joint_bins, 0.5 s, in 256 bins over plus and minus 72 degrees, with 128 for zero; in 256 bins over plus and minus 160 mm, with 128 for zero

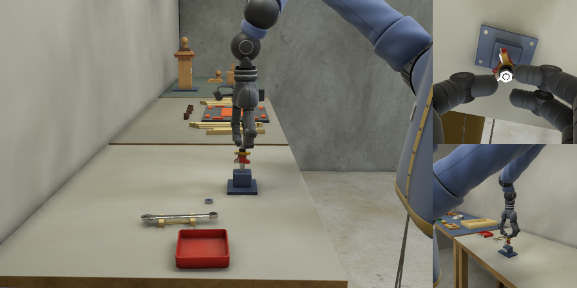R joints 135 26 -122 128 -58 25 -98, 573 -74 119, 0 0 -100, 29 -96 0, 14, tips 0 -19 159, 15 18 160, -15 16 159. Torso joints 563. Base. Camera 447 1229 440, 15 -96 -23, -99 -15 -1

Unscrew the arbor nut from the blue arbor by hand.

124 129 133 127 123 127 218 24 128 128 128 128 128 128 128 129 129 128 128 128 128
